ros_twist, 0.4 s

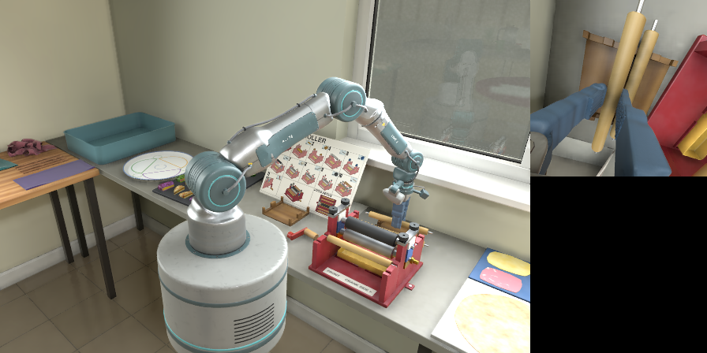R -14 -671 57, 0 0 -100, -38 93 0, 20. Base. Camera -828 380 838, 77 -48 -43, -53 -85 0

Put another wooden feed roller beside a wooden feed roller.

twist: {linear: {x: -0.052, y: 0.139, z: 0.157}, angular: {x: -0.03, y: 0.00, z: -0.11}}
gripper: {position: 0.011}
cmd_vel: {linear: {x: 0.000, y: 0.000}, angular: {z: 0.000}}
